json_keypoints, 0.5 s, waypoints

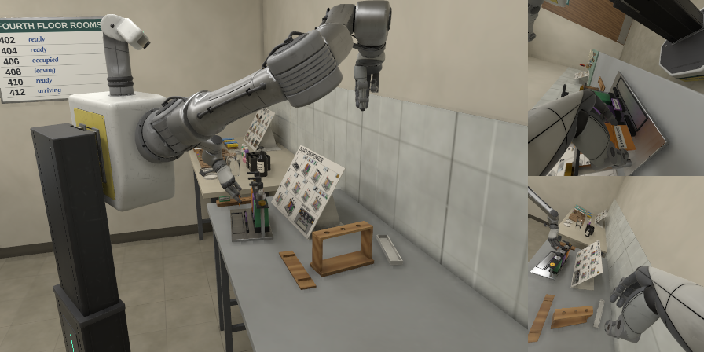R 529 -423 1399, -1 0 -100, 82 58 0, 32, tips 15 26 134, 26 74 135, 7 75 136, -11 44 71. L 625 270 926, 46 -32 -83, 53 85 -3, 29, tips 13 -19 134, 16 -79 135, 7 -49 68, -11 -47 60. Base. Camera -400 -1092 1550, 62 72 -30, 75 -66 -3
{"right": {"points": [529.7, -423.0, 1518.6, 507.7, -437.7, 1398.7, 550.0, -407.8, 1398.5], "thumb": [14.6, 26.4, 134.0], "index": [25.7, 74.3, 134.8], "middle": [6.7, 74.6, 135.6], "ring": [-10.6, 43.5, 71.1]}, "left": {"points": [570.3, 308.1, 1025.8, 638.5, 290.4, 925.6, 612.4, 249.1, 927.1], "thumb": [13.4, -18.9, 133.8], "index": [16.0, -79.4, 135.3], "middle": [6.8, -48.6, 67.9], "ring": [-10.6, -46.8, 60.4]}, "base": [0.0, 0.0, 0.000]}

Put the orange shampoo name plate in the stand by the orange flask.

{"right": {"points": [530.7, -423.4, 1518.4, 507.9, -438.5, 1398.6, 550.4, -407.9, 1398.2], "thumb": [14.3, 26.5, 133.9], "ring": [-10.7, 44.3, 70.3]}, "left": {"points": [561.2, 272.9, 1008.5, 628.1, 239.1, 913.3, 608.7, 211.7, 915.3], "thumb": [14.4, -37.3, 131.0], "index": [17.7, -62.0, 131.6], "middle": [6.8, -48.1, 68.4], "ring": [-10.6, -46.1, 60.7]}, "base": [-0.2, 0.1, 0.001]}
